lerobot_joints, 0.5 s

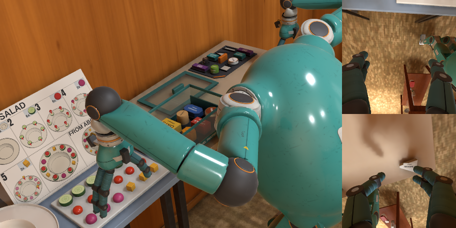R joints 136 131 -123 122 92 -85 123, 299 -501 67, -1 -2 -100, -29 -96 2, 61, tips 0 -39 146, 12 39 147, -12 38 147. L joints -65 63 106 111 -69 115 -101, 104 577 254, 0 0 -100, -1 -100 0, 126, tips 0 75 145, 12 -74 147, -12 -74 147. Torso joints 432. Base. Camera -556 1028 960, 60 -58 -55, -74 -66 -12
{"right_j1.pos": 135.8, "right_j2.pos": 130.9, "right_j3.pos": -122.6, "right_j4.pos": 121.6, "right_j5.pos": 92.0, "right_j6.pos": -85.3, "right_j7.pos": 122.8, "right_grip.pos": 48, "right_thumb_x.pos": 0.0, "right_thumb_y.pos": -39.1, "right_thumb_z.pos": 145.6, "right_index_x.pos": 11.5, "right_index_y.pos": 38.8, "right_index_z.pos": 146.8, "right_middle_x.pos": -11.5, "right_middle_y.pos": 38.3, "right_middle_z.pos": 146.7, "left_j1.pos": -65.3, "left_j2.pos": 63.0, "left_j3.pos": 106.5, "left_j4.pos": 111.2, "left_j5.pos": -68.9, "left_j6.pos": 114.9, "left_j7.pos": -101.0, "left_grip.pos": 100, "left_thumb_x.pos": 0.0, "left_thumb_y.pos": 75.1, "left_thumb_z.pos": 145.4, "left_index_x.pos": 11.5, "left_index_y.pos": -74.1, "left_index_z.pos": 146.5, "left_middle_x.pos": -11.5, "left_middle_y.pos": -74.1, "left_middle_z.pos": 146.5, "t1.pos": 432.0, "forward.pos": 0.0, "left.pos": 0.0, "turn_left.pos": 0.0}

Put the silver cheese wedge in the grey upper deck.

{"right_j1.pos": 133.3, "right_j2.pos": 131.5, "right_j3.pos": -124.6, "right_j4.pos": 116.4, "right_j5.pos": 91.2, "right_j6.pos": -81.7, "right_j7.pos": 119.9, "right_grip.pos": 48, "right_thumb_x.pos": 0.0, "right_thumb_y.pos": -39.0, "right_thumb_z.pos": 145.6, "right_index_x.pos": 11.5, "right_index_y.pos": 38.6, "right_index_z.pos": 146.0, "right_middle_x.pos": -11.5, "right_middle_y.pos": 38.7, "right_middle_z.pos": 146.8, "left_j1.pos": -65.4, "left_j2.pos": 63.0, "left_j3.pos": 106.5, "left_j4.pos": 111.2, "left_j5.pos": -69.0, "left_j6.pos": 114.9, "left_j7.pos": -101.0, "left_grip.pos": 100, "left_thumb_x.pos": 0.0, "left_thumb_y.pos": 75.2, "left_thumb_z.pos": 145.4, "left_index_x.pos": 11.5, "left_index_y.pos": -74.1, "left_index_z.pos": 146.5, "left_middle_x.pos": -11.5, "left_middle_y.pos": -74.1, "left_middle_z.pos": 146.5, "t1.pos": 432.0, "forward.pos": 0.0, "left.pos": -0.1, "turn_left.pos": 0.0}
